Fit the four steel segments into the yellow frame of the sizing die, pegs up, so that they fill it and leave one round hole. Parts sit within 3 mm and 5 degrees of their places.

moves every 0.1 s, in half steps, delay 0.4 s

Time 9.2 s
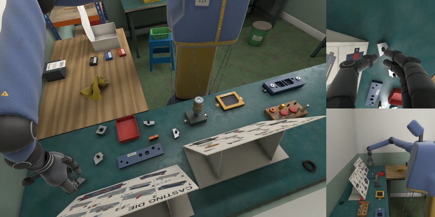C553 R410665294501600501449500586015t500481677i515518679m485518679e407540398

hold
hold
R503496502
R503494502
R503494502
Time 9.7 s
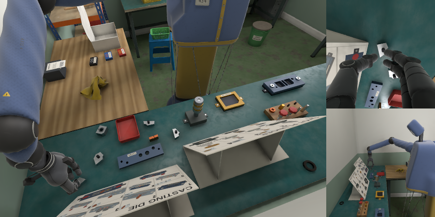C553 R410665294500600500449500586015t500481677i515518679m485518679e406540398

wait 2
R494504506
R486512510499502502500e496526500
R489516510e493538500
R496516507500502500500e498536496
R501516503
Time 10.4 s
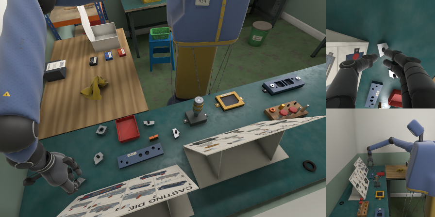C553 R410665294500600500449500586015t500481677i515518679m485518679e406540398

R503514502
R503510502
R503504502
hold
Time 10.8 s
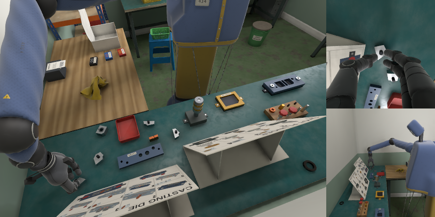C553 R408669295500600500450500587015t500481677i515518679m485518679e404545399

hold
hold
Rt500506500i500494500m500494500
hold
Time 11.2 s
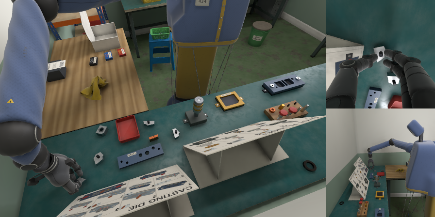C553 R408672295500600500450500587015t500481677i515518679m485518679e405546399

Ri500494500m500494500
Rt500506499m500494499
Rt500501499i500499499m500494499
Rt500508497i500492497m500495498
Rt500514493i500486494m500491495
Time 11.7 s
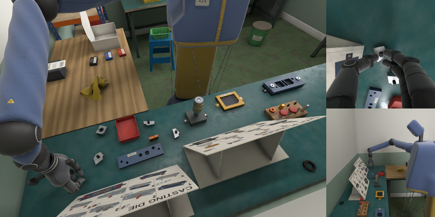C553 R408672295500600500450500587007t500485677i515515679m485514679e405546399

Rt500520490i500482492m500488494
R501494503i500482492
R501488503t500517492i500481492
R503480502
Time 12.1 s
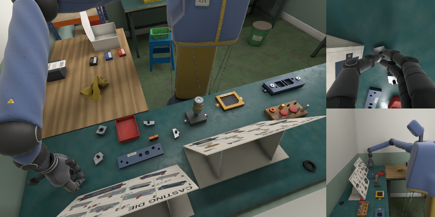C553 R408672295500600500450500587002t500487677i515514679m485508678e405546399

R503470502
R503466502i500480491
R502470504
R501480503
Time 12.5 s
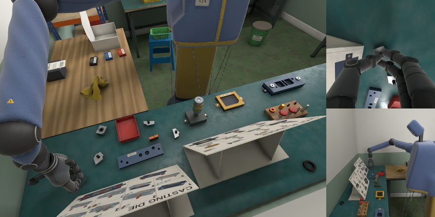C553 R408671296500600500450500587000t500490675i515514679m485501674e404546399

hold
R502494501
hold
hold
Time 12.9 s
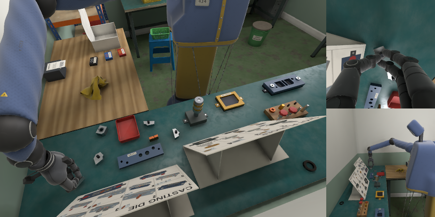C553 R408666296500600500450500587000t500490675i515514679m485502674e404544400

R521488515500506500500
R540482530500514500500
R563476546499524502500
R582474558501530503500
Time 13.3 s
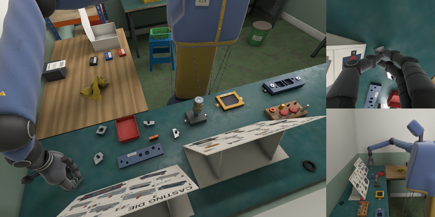C553 R408665295500600500450500587000t500490675i515514679m485502674e404543400

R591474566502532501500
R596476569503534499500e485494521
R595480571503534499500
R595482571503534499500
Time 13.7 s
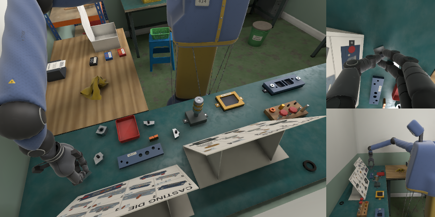C553 R417662302499600500462500592000t500490675i515514679m485502674e400542404

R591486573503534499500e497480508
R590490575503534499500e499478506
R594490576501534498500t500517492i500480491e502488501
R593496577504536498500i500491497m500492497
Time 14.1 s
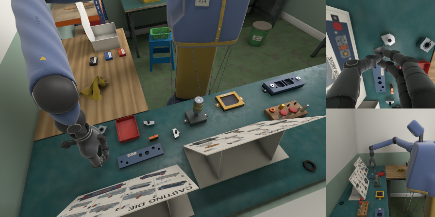C553 R437658316498600500485500599000t500490675i515514679m485502674e396540410

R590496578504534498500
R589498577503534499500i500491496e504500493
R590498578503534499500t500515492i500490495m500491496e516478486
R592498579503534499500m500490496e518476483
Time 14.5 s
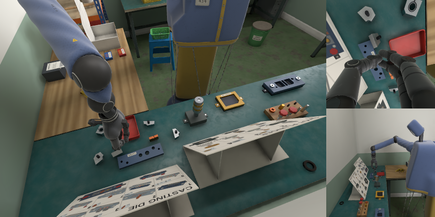C553 R456657332498600501510500599000t500494674i515504675m485503675e395537412

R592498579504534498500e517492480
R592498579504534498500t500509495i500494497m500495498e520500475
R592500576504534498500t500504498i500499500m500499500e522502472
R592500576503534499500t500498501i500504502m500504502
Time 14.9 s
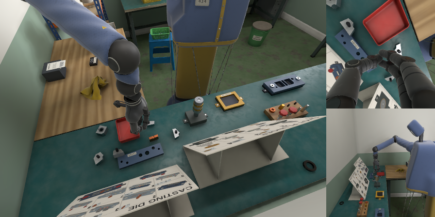C553 R474657348499600502535499594000t500494674i515504676m485503675e396535410

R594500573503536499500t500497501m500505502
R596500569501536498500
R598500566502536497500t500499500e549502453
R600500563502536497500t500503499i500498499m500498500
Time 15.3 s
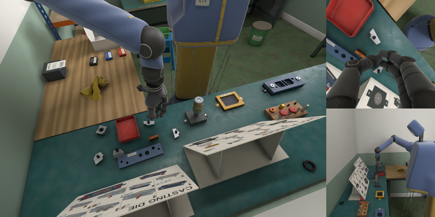C553 R493657364500600503557498582000t500493675i515505676m485504675e402533405

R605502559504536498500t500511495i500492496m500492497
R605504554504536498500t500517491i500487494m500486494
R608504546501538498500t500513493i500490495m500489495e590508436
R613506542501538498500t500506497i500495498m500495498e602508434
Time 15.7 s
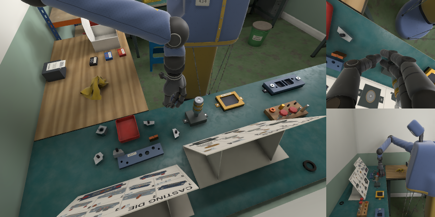C553 R513657378501600503577497564000t500491675i515507677m485508677e412533394

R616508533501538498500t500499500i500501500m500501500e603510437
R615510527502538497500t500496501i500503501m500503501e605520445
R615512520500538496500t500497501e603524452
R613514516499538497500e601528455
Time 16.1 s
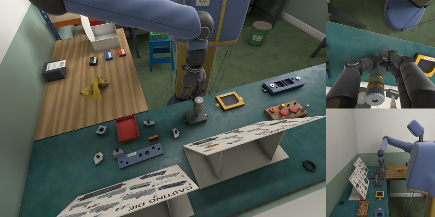C553 R532658388502600504590496544000t500495674i515505676m485505676e431534380

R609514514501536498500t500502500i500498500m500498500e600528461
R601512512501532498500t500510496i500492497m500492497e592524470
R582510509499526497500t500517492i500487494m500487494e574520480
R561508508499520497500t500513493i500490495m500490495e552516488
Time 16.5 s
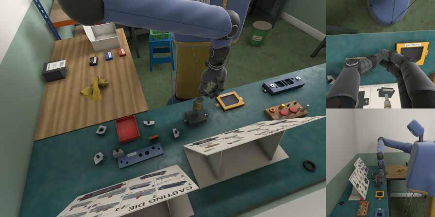C553 R556660393504600503598496518000t500492675i515507677m485507677e456536367

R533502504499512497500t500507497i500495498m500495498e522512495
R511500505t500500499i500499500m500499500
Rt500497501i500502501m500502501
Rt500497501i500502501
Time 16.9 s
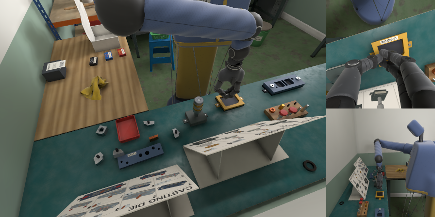C553 R578664395505600503600495492000t500495674i515505676m485505676e479540360

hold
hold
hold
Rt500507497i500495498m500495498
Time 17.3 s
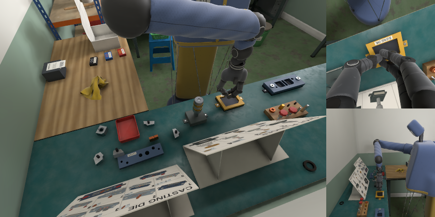C553 R581664396506600502599494489000t500493675i515506677m485506677e482542359

R502500501t500514494i500489495m500489495
Rt500517492i500487494m500487494
R502500501t500510495i500492496m500492496
Rt500504498i500497498m500497498
Rt500497501i500501501m500501501
R499498502t500497501i500502501m500502501
R486496503500492500500t500495501i500504501m500504501
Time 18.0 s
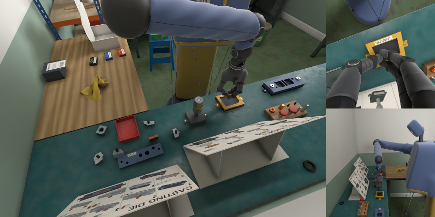C553 R581664396506600502599494489000t500495674i515505677m485505677e482542359

R468494501502484501500t500491502i500508501m500508501
R447490502502476504500t500488502i500511501m500511501
R432488502504468505500
R423486502504464505500t500495500i500505500e431476523
R419488501504462505500
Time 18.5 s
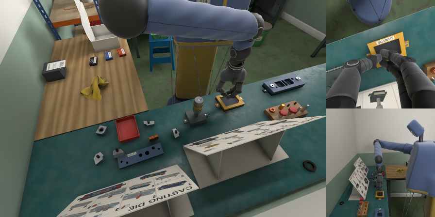C553 R579664396506600503600494493000t500491675i515508678m485508678e480542359

R422488501503462507500
R424488497503462507500
R426490494503462507500
R428492490503462507500e448474526
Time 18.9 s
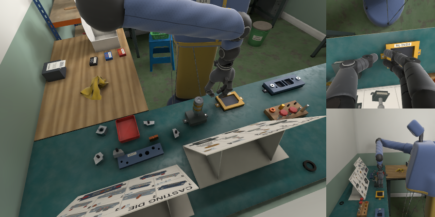C553 R564662396503600506599496516014t500481677i515518678m485518679e468539363

R432492488502462508500e472444525
R437492484502462508500e475440525
R439494481502462508500e469460523
R438496478500464507500e465480523
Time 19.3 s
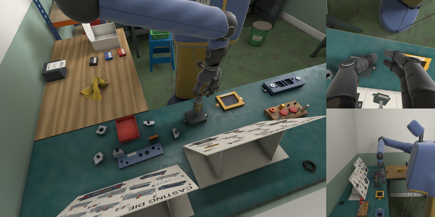C553 R547660395497600508590499543015t500481676i515518678m485518679e454535368

R439496473500462507500e466488521
R442496473500462507500e467492519
R444496472499462506500e468492520
R447498472499462506500e471490520
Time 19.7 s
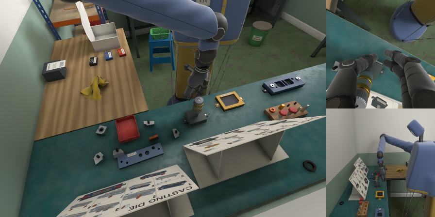C553 R533659391491599508575502566015t500481676i515518678m485518679e448525373

R448498470497462508500
R447496467497462508500
R447496467497462505500
R447498467497462505500
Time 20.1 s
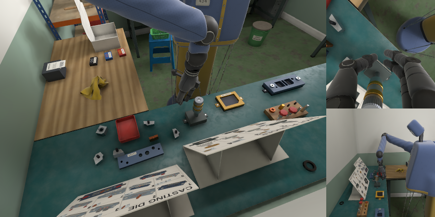C553 R520659385486599504553504584015t500481676i515518678m485518679e440522378

R448498470496462507500
R447498467496462507500e464494527
R450496466496462507500
R450496466497462505500
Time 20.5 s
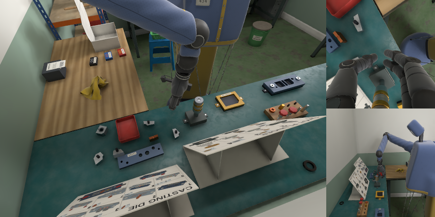C553 R508659377482598499528507596015t500481676i515518678m485518679e434520382

R449498465495462504500
R447498464495462504500
R447498467494462506500
R449498468493462503500e431528554
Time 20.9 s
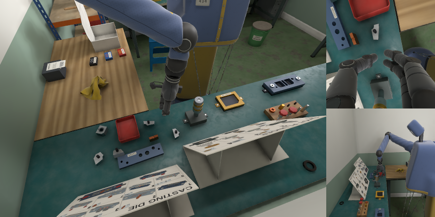C553 R497659370479597491499509600015t500481676i515518678m485518679e426519388

R450498466493462503500e425534559
R447498467493462503500e430530562
R449498465493462503500
R449498465493462503500e426544574
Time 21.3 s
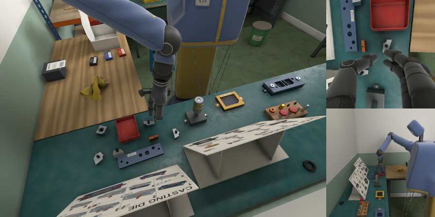C553 R485660362480596482472512595015t500481676i515518678m485518679e415521396

R447500467494462501500e420562582
R447500467494462501500e419572588
R447500467493462500500e428566589
R446502466493462500500e439550587
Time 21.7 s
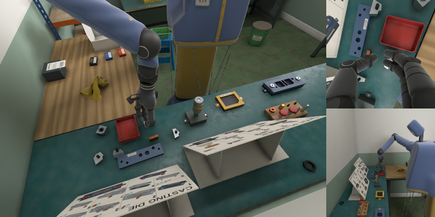C553 R474660354485595474446514583015t500481676i515518678m485518679e401526408

R449504465493462500500e450536580
R449504465493462500500e458530575
R449506465494462499500e461538574
R449510468492462497500e464556569
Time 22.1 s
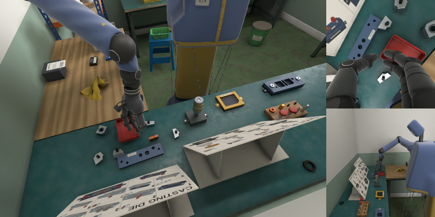C553 R464660347492594468428516567015t500481676i515518678m485518679e386539424

R453512470492464497500
R456512472494468499500
R467512477496474500500
R476510485497480498500
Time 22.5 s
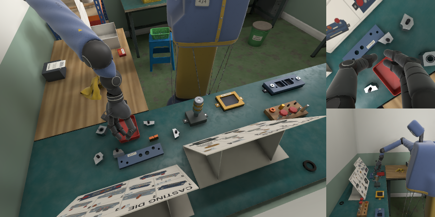C553 R452663338503593463411519541015t500481676i515518678m485518679e377545439

hold
R497498501498496499500
hold
hold
